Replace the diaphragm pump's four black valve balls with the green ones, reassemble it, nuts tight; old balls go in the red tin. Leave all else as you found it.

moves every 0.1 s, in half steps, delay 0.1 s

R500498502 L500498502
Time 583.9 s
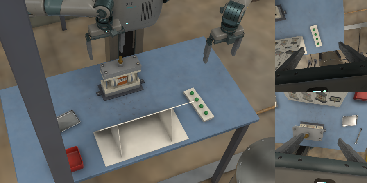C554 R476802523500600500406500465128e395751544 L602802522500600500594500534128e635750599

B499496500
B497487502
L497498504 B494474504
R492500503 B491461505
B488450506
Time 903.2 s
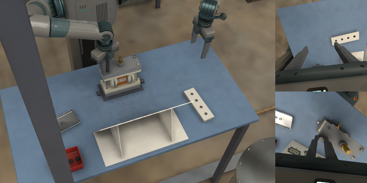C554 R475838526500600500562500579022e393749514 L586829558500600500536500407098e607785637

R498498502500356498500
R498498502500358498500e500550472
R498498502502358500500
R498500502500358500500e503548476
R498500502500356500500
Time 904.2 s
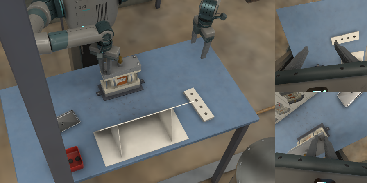C554 R475838526500600500402500522022e393769503 L586829558500600500536500407098e607785637

R498500502500356500500
R498500502500356502500
R498498502500356500500
R496500501500358500500e510538489
R496500501500358500500
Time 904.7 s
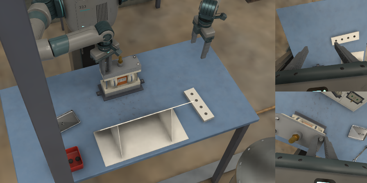C554 R475838526500600500430500429022e394778500 L586829558500600500536500407098e607785637

R496498501500382500500
R498498502500424500500
R498498502500464500500
hold
R498500502500498500484
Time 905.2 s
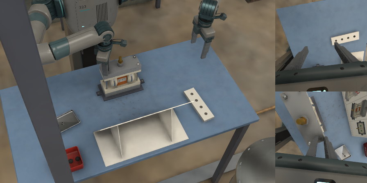C554 R475838526500600500485500401022e395783499 L586829558500600500536500407098e607785637

hold
hold
R498498502500500500500
R498498502500524500500
R498500502500566500500
R498500502500608500500e495472507
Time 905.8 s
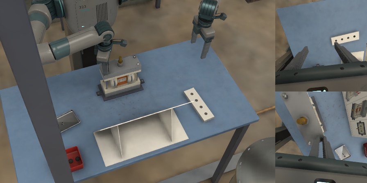C554 R475838526500600500483500401012e395783499 L586829558500600500536500407098e607785637

R498500502498632500500
R498500502498640500500
R498500502500642500500e492464511
R498500502500642500500
R498498502500642500500
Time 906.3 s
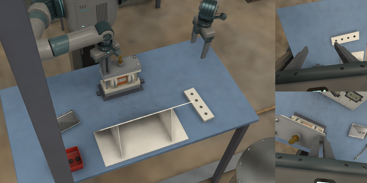C554 R475838526500600500415500448012e394777500 L586829558500600500536500407098e607785637

R498498502500644500500e496460516
R498498502498644500500
R498498502498644500500
R498498502498642500500e497458518
R498498502498642500500
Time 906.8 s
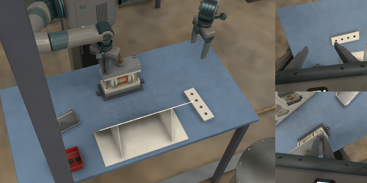C554 R475838526500600500410500544012e393768504 L586829558500600500536500407098e607785637

R498498502498642500500e499454520
R498498500498644500500
R498498500498644500500e501452524
R498498500498644500500
R498498500498642500500
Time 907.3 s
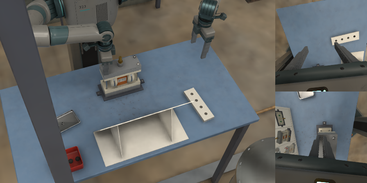C554 R474838526499600500499500600012e393757509 L586829558500600500536500407098e607785637

R498498500498642500500e506448531
R498498500498644500500
R498498500498644500500
R498498500498644500500e513446538
R498498500498642500500
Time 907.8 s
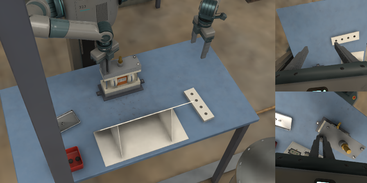C554 R475838527500600501578500562012e393749514 L586829558500600500536500407098e607785637

R498498500498642500500
R498498500498642500500e523442550
R498498500498644502500
R498498498498620502500
R496498497498576502500
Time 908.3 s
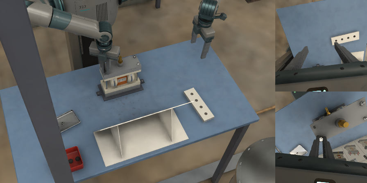C554 R475838527500600501595500467012e396737523 L586829558500600500536500407098e607785637

R496498497498536500500
hold
hold
hold
R496498499500498500510
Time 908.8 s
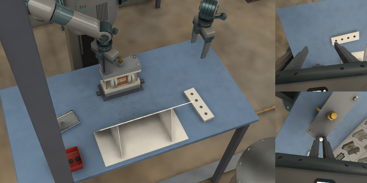C554 R475839527500600500578500437012e398733528 L586829558500600500536500407098e607785637

hold
R498498502500490500500
R498498502500454500500
R498498502500412500500
R498500502500378500500
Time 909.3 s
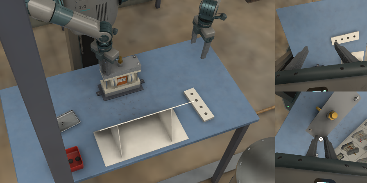C554 R475838526500600500582500442022e398734527 L586829558500600500536500407098e607785637

R498500502500362500500e483558449
R496500501500358498500
R498498502500358498500
R498498502500358500500e490558456
R498498502500358500500
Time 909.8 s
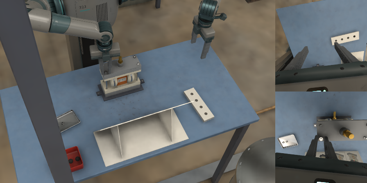C554 R475838526500600500595500530022e394745517 L586829558500600500536500407098e607785637

R498500500500358500500e497554463
R498500502502356500500
R496500501502356500500
R496500501500356500500e498552471
R496500501500358500500
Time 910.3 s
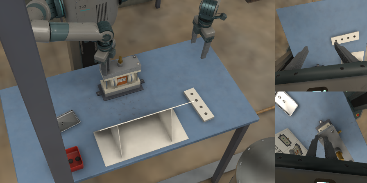C554 R475838526500600500526500597022e393756510 L586829558500600500536500407098e607785637

R498498502500358500500
R498498502502358500500e503548476
R498498500502358500500
R498500500500356500500
R498500502500356500500e505546480
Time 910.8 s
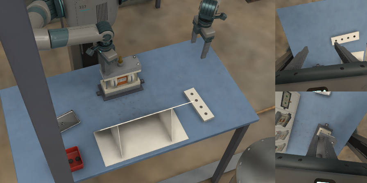C554 R475838526500600500432500574022e393765505 L586829558500600500536500407098e607785637

R498500502500356500500
R498498502500358500500
R496498501500358500500e506544485
R496498501500358500500
R498498502500356500500e508536489
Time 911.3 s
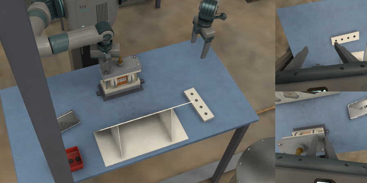C554 R475838526500600500402500482022e394774501 L586829558500600500536500407098e607785637

R498500502500356502500
R498500502500356500500
R498500502500364500500e510540489
R496500501500402500500
R496498501500446500500
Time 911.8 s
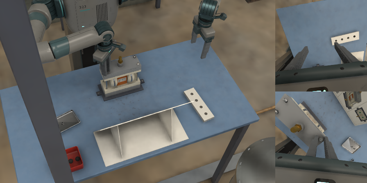C554 R475838526500600500462500407022e395782499 L586829558500600500536500407098e607785637

hold
R498498502500494500484
hold
hold
hold
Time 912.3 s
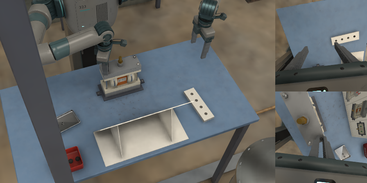C554 R475838526500600500486500401012e395784499 L586829558500600500536500407098e607785637

R498498502500508500500
R498500502500546500500
R498500502500590500500e497478506
R498500502500622500500
R498500500500636500500
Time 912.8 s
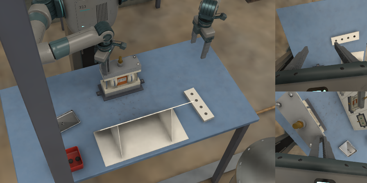C554 R475838526500600500458500409012e395782499 L586829558500600500536500407098e607785637

R498500500500642500500e494462511
R498500502500644500500
R498500502498644500500
R498500502498642500500e496462514
R498500502498642500500
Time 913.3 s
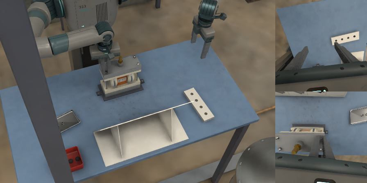C554 R475838526500600500401500485012e394775501 L586829558500600500536500407098e607785637

R498500502498642500500e496460516
R498500500500644500500
R498500500500644500500e497458518
R498500500498644500500
R498498500498644500500
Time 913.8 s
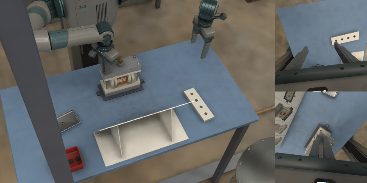C554 R475839526500600501435499576012e393766504 L586829558500600500536500407098e607785637

R498498500498642500500e501454522
R498498500498642500500
R498498500498642500500
R498498500498644500500e506450529
R498498500498644500500
